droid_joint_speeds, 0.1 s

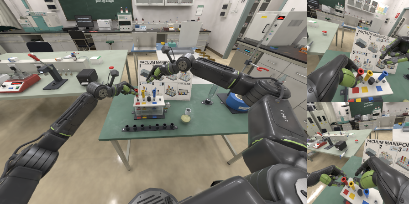R joints 90 55 -81 94 89 -43 62, 598 -168 252, 7 71 -70, 99 -11 0, 0, tips 15 38 124, 17 56 125, 6 44 74, -10 40 66, -21 39 59. L joints 63 15 -53 80 58 -51 62, 603 -90 181, -8 -77 -63, -100 10 0, 2, tips 15 -35 125, 15 -60 126, 7 -44 65, -10 -41 58, -22 -41 52. Torso joints 373. Base. Head -19 42. Camera 103 -29 549, 70 -24 -67, -32 -95 0

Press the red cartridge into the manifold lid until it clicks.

[-0.07, -0.26, -0.07, 0.06, -0.44, 0.09, 0.48, 1.00, 0.000, 0.000, 0.000, 0.000, 0.000, 0.000, 0.000, 0.000, 0.000, 0.000, 0.000, 0.000, 0.000, 0.000, 0.000, -0.02, 0.01, 0.00, -0.01, 0.00, 0.02, -0.02, 1.00, 0.000, 0.000, 0.000, 0.000, 0.000, 0.000, 0.000, 0.000, 0.000, 0.000, 0.000, 0.000, 0.000, 0.000, 0.000, 0.000, 0.000, 0.000, 0.00, 0.00, 0.00]
